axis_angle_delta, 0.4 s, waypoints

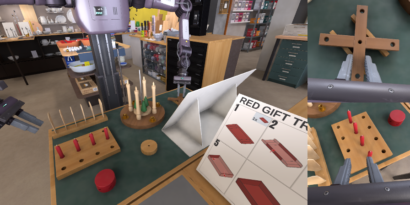R 448 -422 157, 23 63 -74, 94 -35 0, 30. L 390 324 32, 35 -35 -87, -71 -71 0, 23. Base. Camera 1029 -287 483, -73 46 -50, 54 84 -3

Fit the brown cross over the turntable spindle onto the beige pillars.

right position: 0.0 0.0 0.0
left position: 0.0 0.0 1.8; rotation: 0.84 0.49 0.23 0.1; gripper: 0.0
base: 0.0 0.0 0.0
